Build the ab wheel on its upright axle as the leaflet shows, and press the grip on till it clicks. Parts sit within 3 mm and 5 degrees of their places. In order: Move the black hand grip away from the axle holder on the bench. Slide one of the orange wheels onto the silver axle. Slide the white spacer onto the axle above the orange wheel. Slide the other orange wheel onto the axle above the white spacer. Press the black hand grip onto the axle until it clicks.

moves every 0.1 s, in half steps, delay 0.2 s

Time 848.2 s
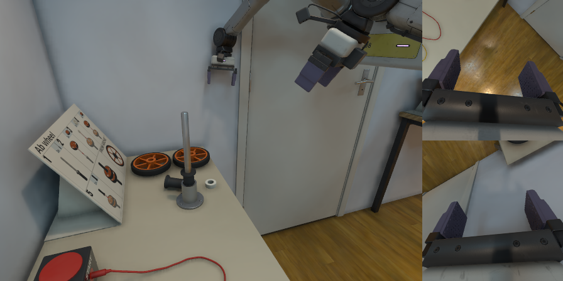C524 R511544497491599490400491497094e565448461 L557524379462587530568504573094e633517319

hold
B504500505
B513500518
B526500535
B538499551
B547497563
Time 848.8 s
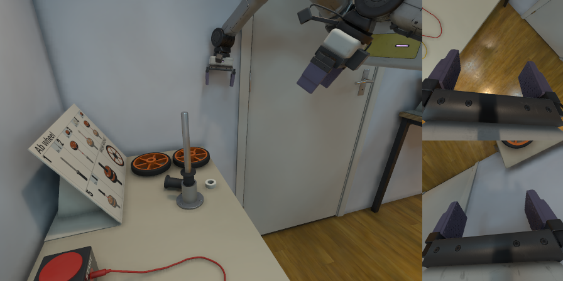C524 R507544492492599490401491494094e563448459 L557524376462588529566504575094e634517317

B552495570
B552493571
B548492565
B540491556
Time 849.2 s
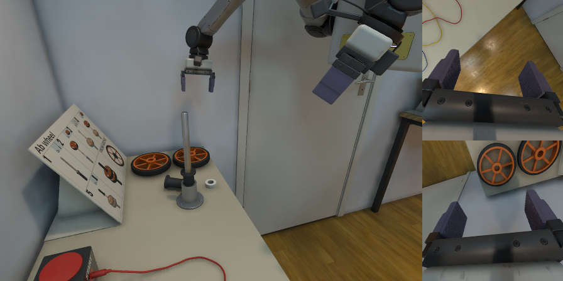C524 R484544457493599489403491476094e547448437 L554524352457587522551504586094e640517309

B529491542
B517494525
hold
hold
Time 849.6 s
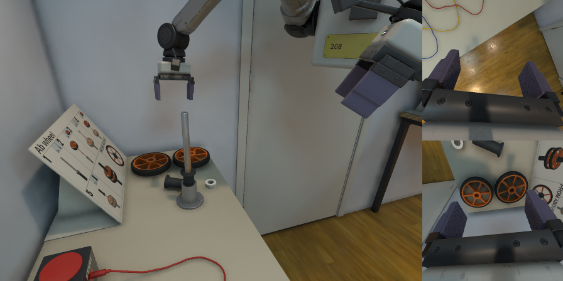C524 R469544429495599488408491462094e534448416 L554524335454587515538504592094e647517305

hold
hold
hold
hold
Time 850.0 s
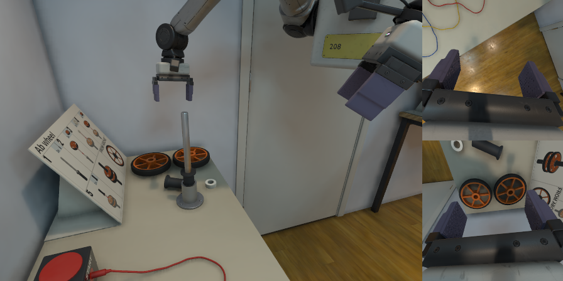C524 R470544428495599488408491462094e533448414 L555524335454588515538504593094e647517305

hold
hold
R500492500e500492500 L500492500e500492500
R500476500e500476500 L500476500e500476500
R500458500e500460500 L500460500e500460500
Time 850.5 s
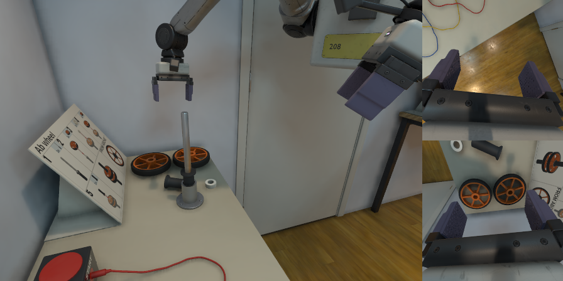C524 R469544428495599488408491462094e533448414 L555524335454588515538504593094e647517305

R499448499e503452500 L499448499e499452499
R500448500e503452500 L500446500e497452500
R500450500e503454500 L500450500e497454500
R500454500e501456499 L500454500e500456500
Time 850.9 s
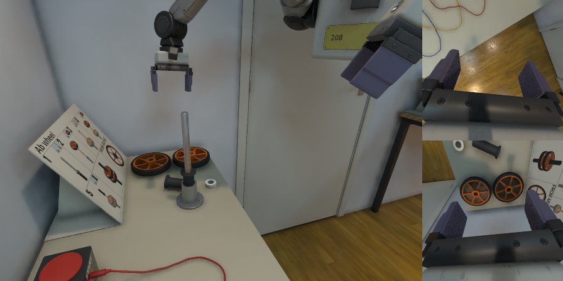C524 R469535428495599488408491462094e533441414 L555515335454587515538504593094e647510305

R500458500e500458500 L500458500e500456500
R500466500e496460501 L500464500e503460500
R500480500e493472501 L500480500e504472502
hold
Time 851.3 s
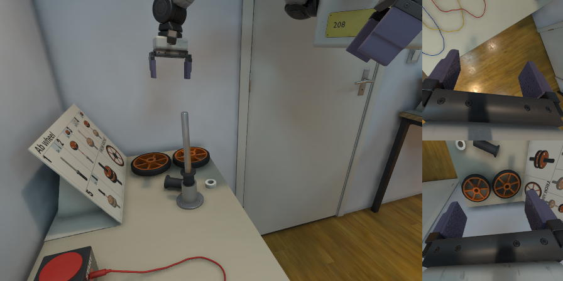C524 R469526428495599488408491462094e534432414 L555506335454588515538504593094e647500305

hold
hold
R500498500 L500498500
hold
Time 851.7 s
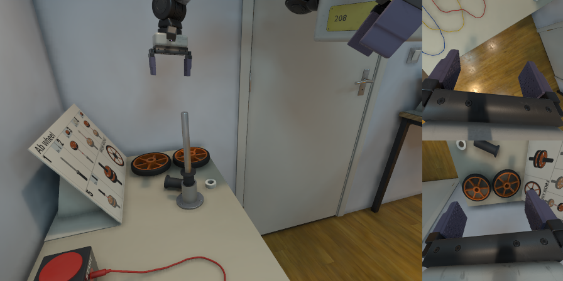C524 R469525428495599488408491462094e533428414 L555504335454588515538504593094e647497305

R499500501
R496504504500498500500e496510498
R488510508497494500500e492520497
R481516512496490501500e486532496
R472520517494486503500e479542498
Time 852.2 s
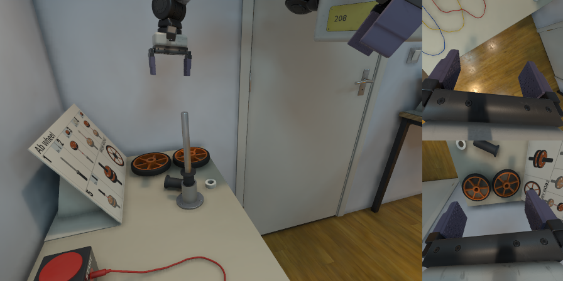C524 R469525428495599487408491461094e533429414 L555504335454587515538504593094e647497305

R465524521494480505500e475556496
R458528525493474507500e472572496
R455532525492468510500e473582497
R453534526491462514500e472592501
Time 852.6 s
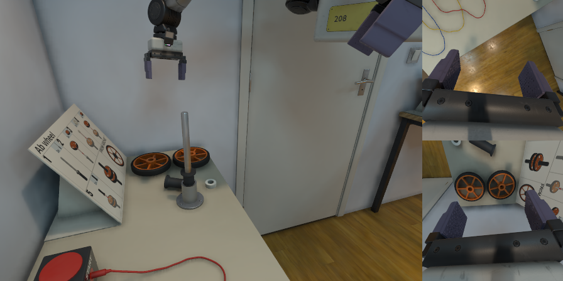C524 R465528431495599484412488455094e529437413 L555504335454587515538504593094e647497305

R452534522491454517500e474600504
R455536516492446518500e478606506
R460538509492440521500e484606512
R467538503492434521500e488608516
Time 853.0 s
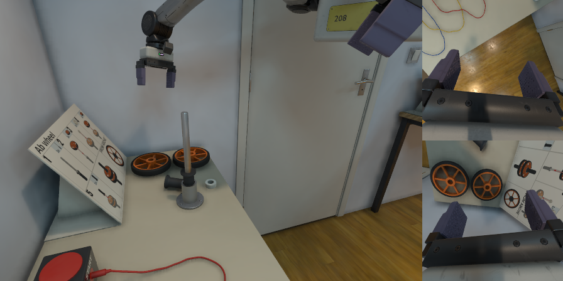C524 R454535437492597476430478432094e523456413 L555504335454587515538504593094e647497305

R478540496492428521500e498612518
R491542487492424521500e505610520
R501546480491424519500e509604524
R511548476489424515500e511596527
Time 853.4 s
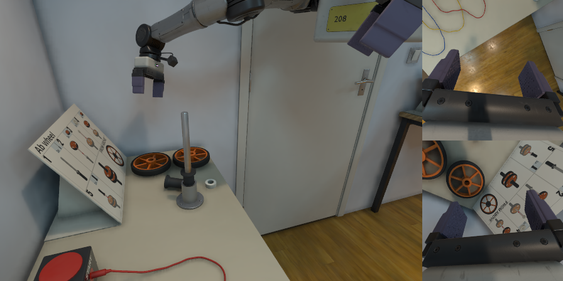C524 R448542438492594468464468412094e521478416 L555504335454588515538504593094e647497305

R522550477491428511500e514588528
R529548476490434509500e516578526
R534544478490442507500e516566523
R532538482490450504500e515554522
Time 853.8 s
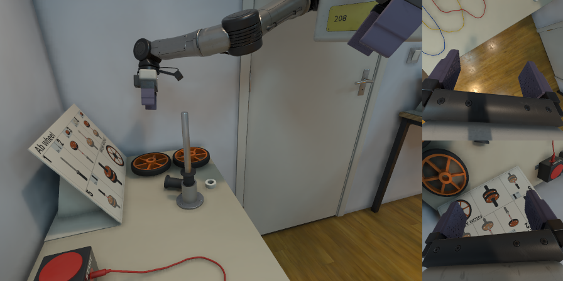C524 R448551434501592460519460410094e523498422 L555504335454588515538504593094e647497305

R529532487491460502500e512542519
R522522491493472501500e508530515
R512512495497484500500e505518509
R504504499499494499500
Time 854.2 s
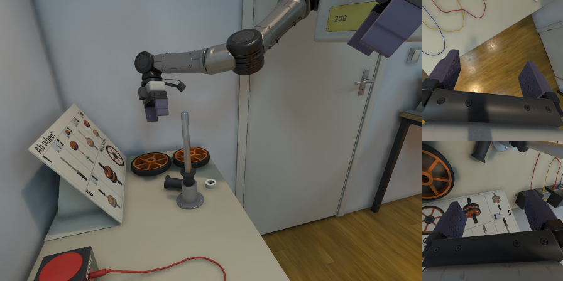C524 R455560429514589457553456428094e526509426 L555504335454588515538504593094e647497305

hold
hold
hold
R500502500501500501500
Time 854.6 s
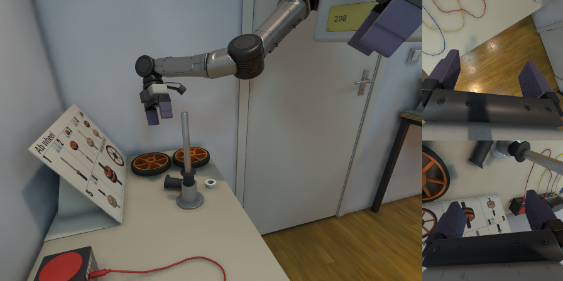C524 R457562429519588456560455434094e527512427 L555504335454588515538504593094e647497305

R496502504501496504500
R488506514502492511500
R478508523506486522500e502522517
R470512530508478530500e507532523
R466512534511468536500e508540530
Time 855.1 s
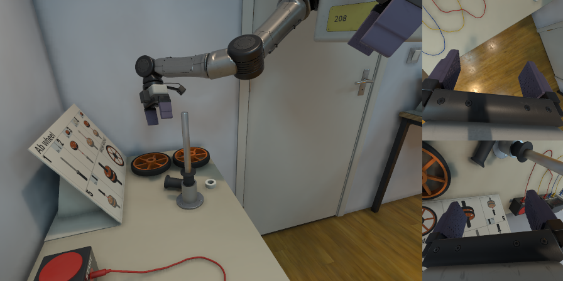C524 R456563430517589457564457436094e527512428 L555504335454588515538504593094e647497305

R461514538515460543500e511548539
R460514533519452548500e515554543
R462516526520444549500e520556549
R467518517523436549500e523558555
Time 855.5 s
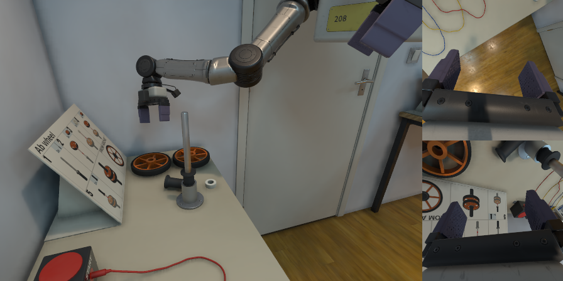C524 R449565436502594467584480449094e528520434 L555504335454587515538504593094e647497305

R476522506525428548500e527558559
R486528491528422545500e532560562
R500536479528418542500e537558564
R516544467526416538500e541554566
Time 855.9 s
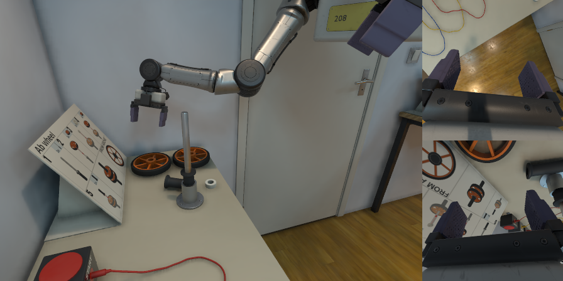C524 R443569440481596479598517491094e533532445 L555504335454587515538504593094e647497305

R530554456524416532500e541548566
R545562451521418527500e541544566
R557566453520422522500e541538563
R566566456516430518500e541532557
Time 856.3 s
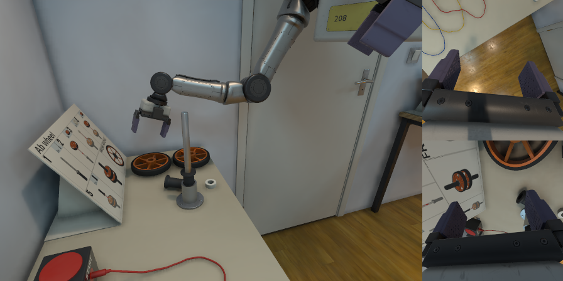C524 R444576435468593482582537543094e540542458 L555504335454587515538504593094e647497305

R567562461512438513500e536526551
R564556466509446510500e529522544
R556546476507456507500e524516535
R546536482504468504500e519510526
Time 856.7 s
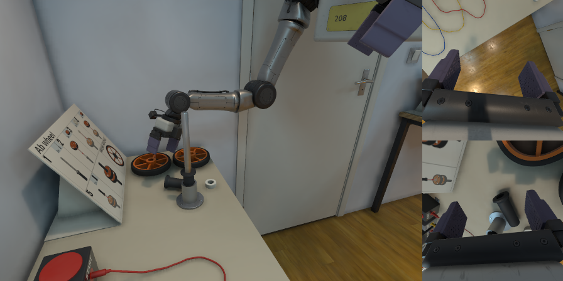C524 R457590425466591476538537585094e548549470 L555504335454588515538504593094e647497305

R529522490501482501500e510506517
R512510495500492500500
hold
hold
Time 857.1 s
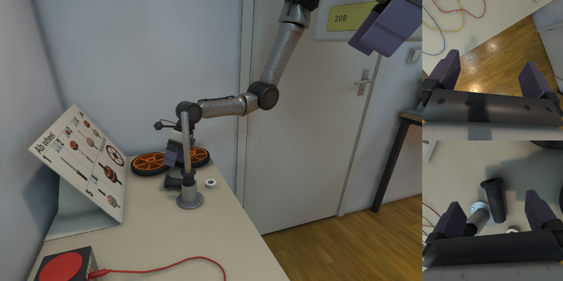C524 R467598421469591471515534593094e552552475 L555504335454588515538504593094e647497305

hold
R500500500500500500460
hold
hold
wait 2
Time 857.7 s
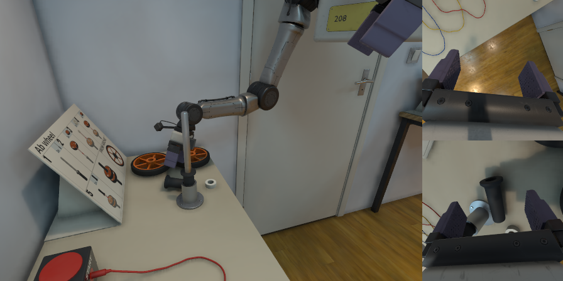C524 R467598421469591471514534593094e552552476 L555504335454587515538504593094e647497305

hold
hold
hold
hold
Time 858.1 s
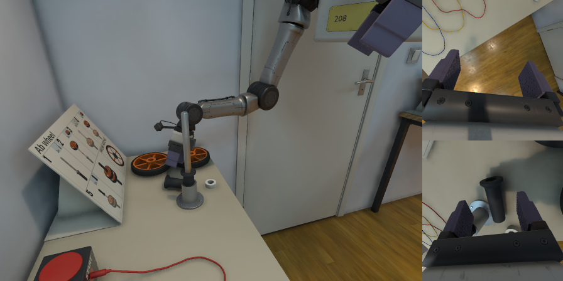C524 R467598421469591471514534593065e552552476 L555504335454587515538504593094e647497305

hold
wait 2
R500506497
R500520492
R501532486
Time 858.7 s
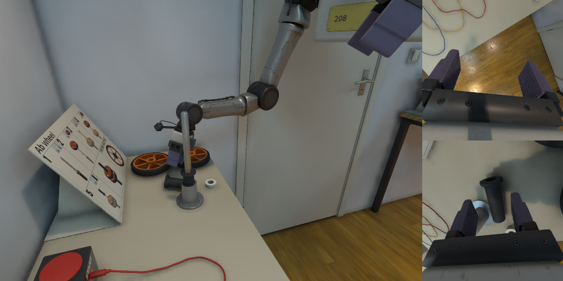C524 R467598421469591471514534593054e552552476 L555504335454588515538504593094e647497305

R499538484
R499538484
R498538486
R498540486501502499500
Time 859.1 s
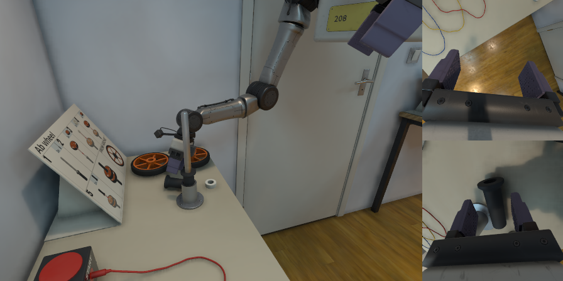C524 R467605418469591471514534593054e551551474 L555504335454588515538504593094e647497305

R498540486
R498532489500500500500
R500518494
hold
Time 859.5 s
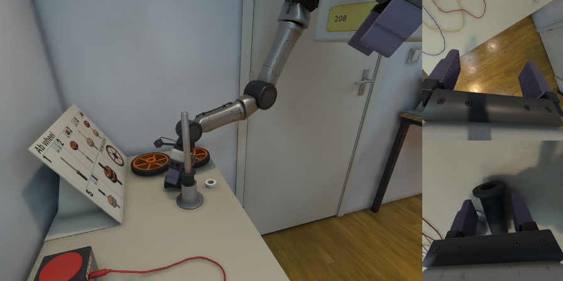C524 R467613415470591472515534593054e548550470 L555504335454588515538504593094e647497305

hold
R500500500500500500460
R500500500500500500460
R500500500500500500460
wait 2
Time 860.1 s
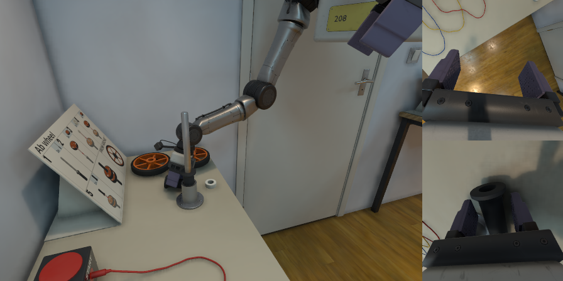C524 R467614415470591471515534593054e547549469 L555504335454588515538504593094e647497305

hold
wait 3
R500500500500500500460
R500500500500500500465
hold
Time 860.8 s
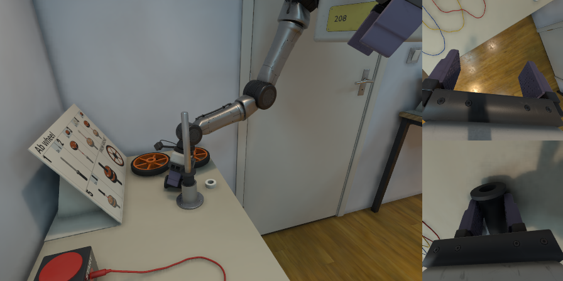C524 R467614415470591471515534593034e547549469 L555504335454588515538504593094e647497305

R500498500
R508474506e517508506
R518444514500498500500e533516521
R547436514501490499500e551524535
R577446508501482499500e563526543
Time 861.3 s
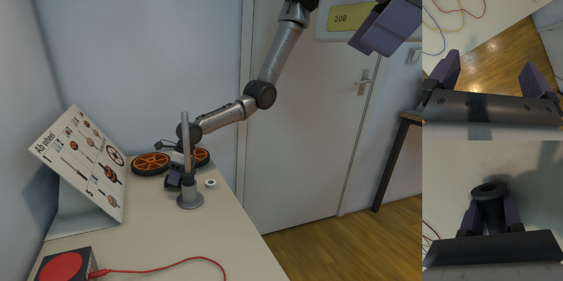C524 R467613415470591471515534593033e549550470 L555504335454587515538504593094e647497305

R602462496501476499500e572524540
R610474487501474499500e571520533
R609482477501474499500e565516524
R606486468501474499500e560510518
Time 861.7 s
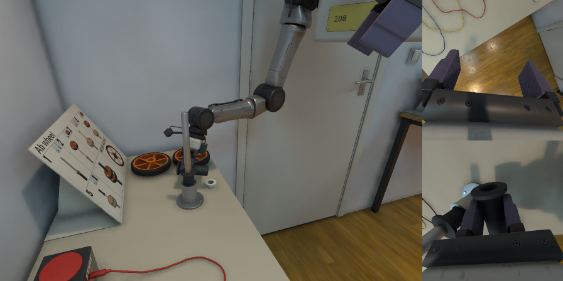C524 R481601417473591469505533594033e561555477 L555504335454587515538504593094e647497305

R604492454499474499500e554506505
R598496444499476499500e546504494
R584500429500476500500e528502477
R568502414500476500500e512498462
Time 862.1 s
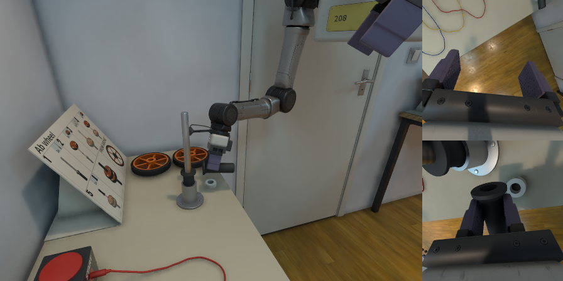C524 R500598412478592466490532594033e573557481 L555504335454587515538504593094e647497305

R537508401499474499500e486494443
R505510395497474500500
R471512399499476501500
R449510408499476501500
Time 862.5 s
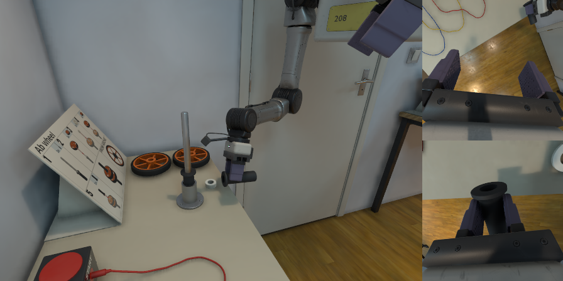C524 R517599394485591462472533590033e576557474 L555504335454588515538504593094e647497305

R440508428497482500500e425466433
R442506448497488500500e439468445
R462504473499494501500e463478466
R482502489e485492487
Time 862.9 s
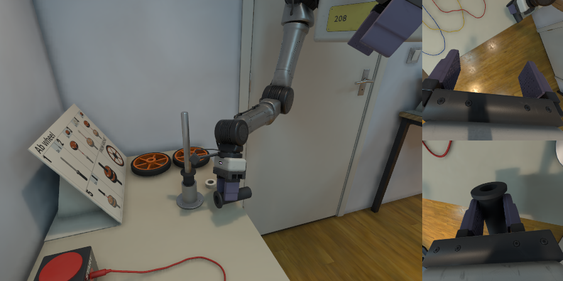C524 R510601377491591460458533585033e562551459 L555504335454588515538504593094e647497305

hold
hold
R501522501
R503546503
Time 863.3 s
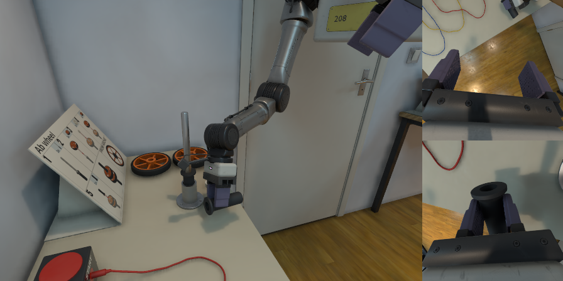C524 R504602371492591459455534583033e557549454 L555504335454588515538504593094e647497305

R504552502
R503542500
R500532500
R500524500
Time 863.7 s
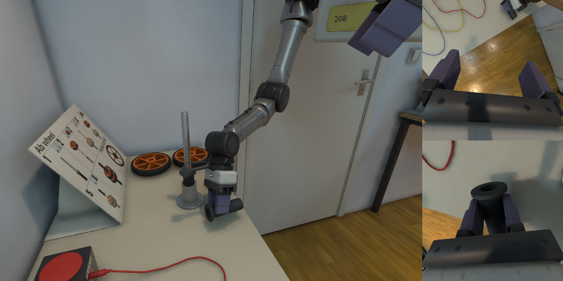C524 R504609372492591459455534583033e556548454 L555504335454588515538504593094e647497305

R501514501
hold
hold
hold
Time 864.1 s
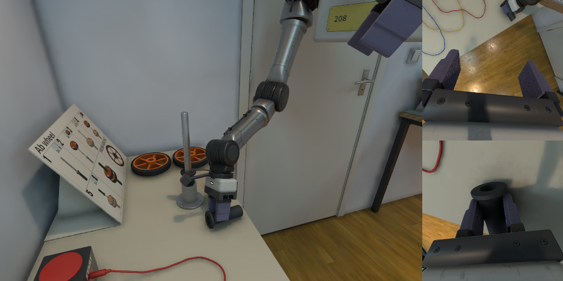C524 R504614372492591459455534583033e555547452 L555504335454588515538504593094e647497305

hold
hold
R500502503
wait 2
R500502500
R500502500500498500521 L500500500500500500460
hold
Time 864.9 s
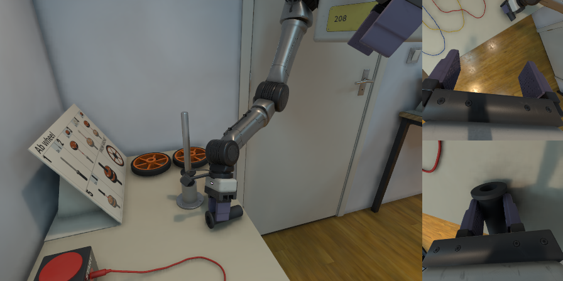C524 R504614372492591459456534583033e555548453 L555504335454587515538504593094e647497305

hold
hold
hold
hold
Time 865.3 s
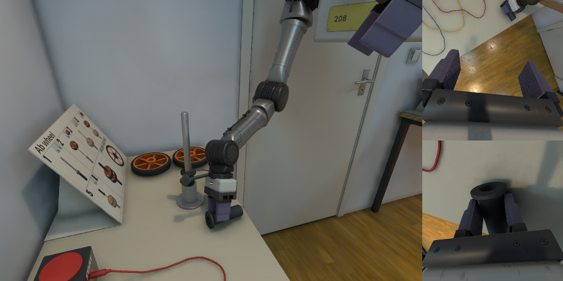C524 R504615372493591459455534583041e555547453 L555504335454588515538504593090e647497305

hold
hold
hold
hold
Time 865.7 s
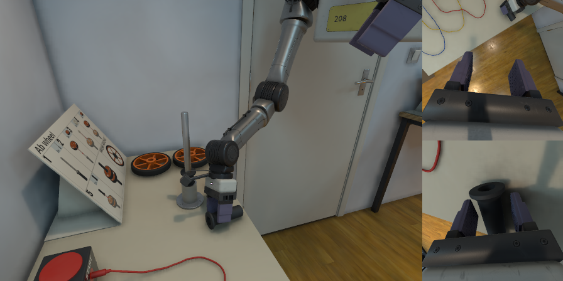C524 R504615372493591459455534582054e555547453 L555504335454587515538504593058e647497305

R500496500
R501474501
R503452506
R504438510501504501500
R509438516504508502500
